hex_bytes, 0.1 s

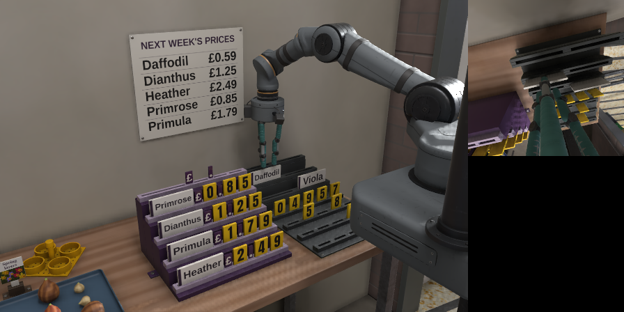R 93 491 1235, -1 100 0, 48 1 88, 30. Base. Camera 623, -1 36 93, 100 2 0

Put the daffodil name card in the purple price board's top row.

7FC804868800800800C32800800800
